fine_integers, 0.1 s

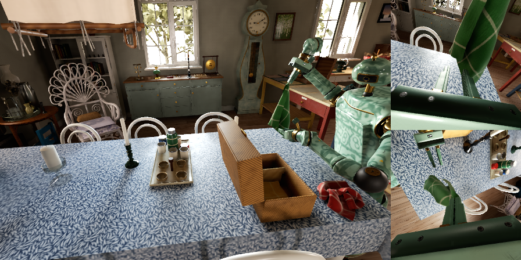R 496 -104 445, 41 11 -90, 87 25 43, 1. L 516 0 172, 32 -92 -23, -94 -33 0, 28. Base. Camera 857 1073 683, 16 -88 -44, -99 -17 -3
49602,-10430,44484,17070,22510,4993,106,51591,-34,17218,16524,-11763,13035,2768,0,0,0

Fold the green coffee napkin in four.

49575,-10442,44502,17078,22502,4997,0,51768,-1122,17343,16546,-11570,13242,2768,4,9,0
